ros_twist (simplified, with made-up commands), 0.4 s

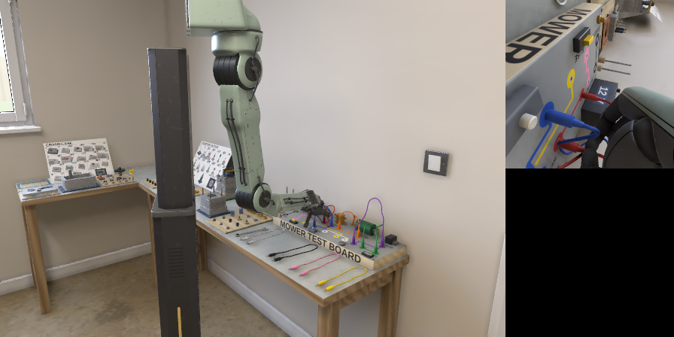R 537 418 76, 83 25 -49, -29 96 0, 0, tips 23 48 129, 25 62 130, 8 54 76, -13 52 68. Base. Camera -58 -1091 671, 16 96 -23, 99 -16 0

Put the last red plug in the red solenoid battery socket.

twist: {linear: {x: -0.001, y: 0.000, z: 0.048}, angular: {x: 0.00, y: 0.00, z: 0.00}}
gripper: {position: 0.000}
thumb: {thumb_x: -0.003, thumb_y: -0.012, thumb_z: 0.010}
index: {index_x: -0.002, index_y: 0.010, index_z: 0.010}
middle: {middle_x: 0.000, middle_y: 0.000, middle_z: -0.003}
ring: {ring_x: 0.000, ring_y: 0.000, ring_z: -0.003}
cmd_vel: {linear: {x: 0.000, y: 0.000}, angular: {z: 0.000}}
